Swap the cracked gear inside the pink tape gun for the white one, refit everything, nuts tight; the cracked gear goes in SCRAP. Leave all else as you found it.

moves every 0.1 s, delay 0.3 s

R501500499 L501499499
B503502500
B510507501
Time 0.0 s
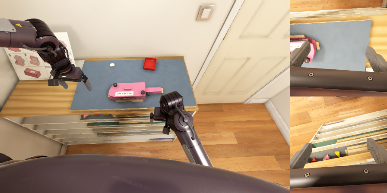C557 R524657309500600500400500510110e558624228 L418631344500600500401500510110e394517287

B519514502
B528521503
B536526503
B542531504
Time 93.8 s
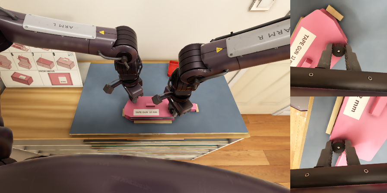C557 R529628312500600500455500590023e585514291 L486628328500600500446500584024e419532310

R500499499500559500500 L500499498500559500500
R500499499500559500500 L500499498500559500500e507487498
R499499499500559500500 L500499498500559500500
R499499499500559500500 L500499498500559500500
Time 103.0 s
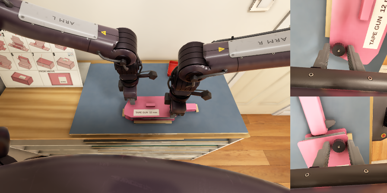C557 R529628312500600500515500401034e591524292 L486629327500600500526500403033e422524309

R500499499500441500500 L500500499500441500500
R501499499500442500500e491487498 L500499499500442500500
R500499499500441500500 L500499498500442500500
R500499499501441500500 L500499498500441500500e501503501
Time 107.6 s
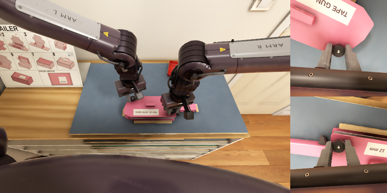C557 R529629312500600500403500475024e595533293 L486629328500600500406500466024e429514306

R499493498 L500493499
R499482498e498482496 L500481499
R505469496500495500500e502471489 L495468498500495500500
R513458492500486500500e511463478 L485458495500486500500
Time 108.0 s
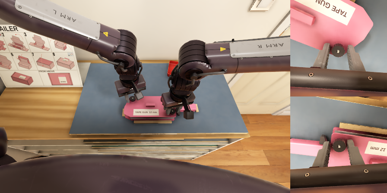C557 R529629312500600500403500476034e595533293 L486629327500600500406500466034e429514306

R526459486500480500540e522465467 L471459491500479500540
R541469480500477500540e534480459 L456469488500477500540
R543480479500479500540e536495460 L454481489500479500540e452509478
R535489484500484499540e525495466 L463490491499484500540e462516485
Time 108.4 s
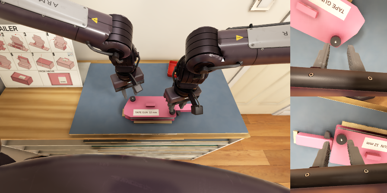C557 R532616311500600500406500467034e597522287 L483616327500600500410500457034e423508300

R522496491500490499532e511493478 L476496495499490501540
R509499496 L490499499500496501532
L498500499
hold
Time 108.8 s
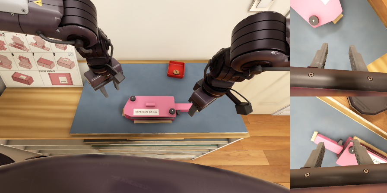C557 R548606304500600501420500440062e611516270 L465606323501600500427501432048e403509291

hold
hold
hold
hold
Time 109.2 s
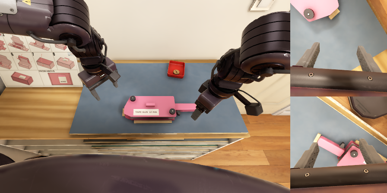C557 R551606302500600501422500438080e613515267 L463606322500600500429500429075e401509289

hold
hold
hold
hold
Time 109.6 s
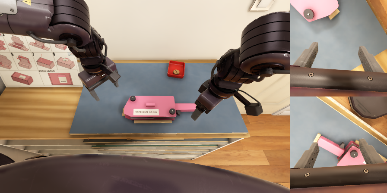C557 R551606302500600501422500438080e613515267 L463606322500600500429500429080e401509289

hold
hold
hold
hold
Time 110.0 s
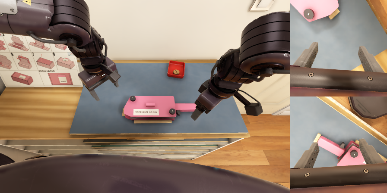C557 R551606302500600501422500438080e613515267 L463606322500600500429500429080e401509289

done
